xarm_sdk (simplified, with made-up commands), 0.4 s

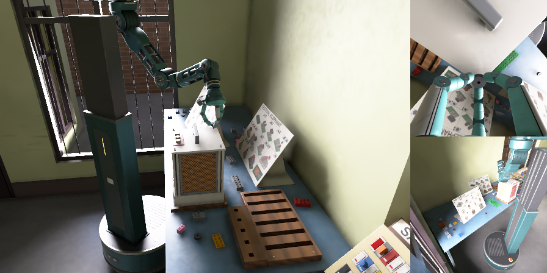R 16 -536 1064, 0 0 -100, 67 74 0, 21, tips 0 -18 152, 17 10 151, -17 10 151. Base. Camera -977 -1102 1565, 76 47 -44, 52 -85 -1
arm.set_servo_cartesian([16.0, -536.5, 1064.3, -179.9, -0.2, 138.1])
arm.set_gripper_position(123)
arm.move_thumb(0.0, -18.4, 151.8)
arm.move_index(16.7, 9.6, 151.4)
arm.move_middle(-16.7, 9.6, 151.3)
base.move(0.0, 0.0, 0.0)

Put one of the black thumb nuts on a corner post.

arm.set_servo_cartesian([16.8, -536.6, 1059.7, -179.9, -0.1, 138.1])
arm.set_gripper_position(39)
arm.move_thumb(0.0, -6.4, 145.9)
arm.move_index(4.7, -2.4, 143.5)
arm.move_middle(-4.7, -1.4, 143.6)
base.move(0.3, 0.0, 0.0)
